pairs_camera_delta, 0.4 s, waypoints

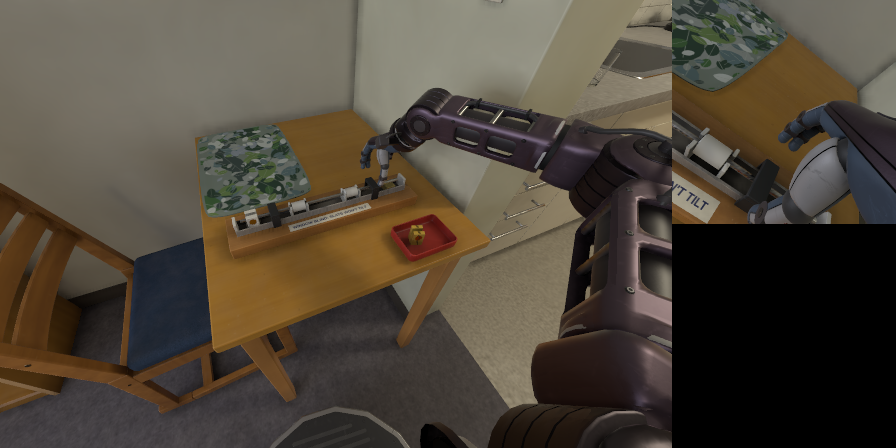R 87 -120 607, -12 71 70, -39 -68 62, 61, tips 13 2 104, 19 76 105, 5 76 105, -8 34 53, -18 33 48. Base. Head -15 47. Camera 1209, 0 -68 -73

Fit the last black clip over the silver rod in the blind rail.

position x=-14 y=-19 z=-75 rotation rx=+4.0 ry=-8.1 rz=+11.2 grip=-1 thumb thumb_x=+0 thumb_y=+0 thumb_z=+0 index index_x=+1 index_y=+0 index_z=+0 middle middle_x=+1 middle_y=+0 middle_z=+0 ring ring_x=+0 ring_y=+0 ring_z=+3 little little_x=+0 little_y=+0 little_z=+3 | base forward=+0 left=+1 turn_left=+0.0 | head pan=+0.3 tilt=+0.1
